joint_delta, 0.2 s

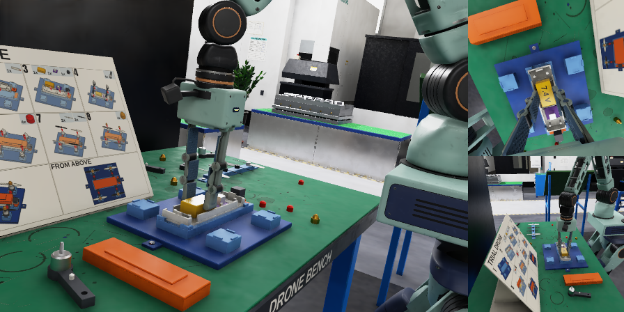R joints -28 27 12 116 -10 37 -42, 374 261 65, 1 -1 -100, 100 -3 1, 33. Torso joints 343. Base. Camera -10 855 287, 47 -86 -21, -85 -50 13

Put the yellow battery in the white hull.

R500502499501499497501492 B500500500
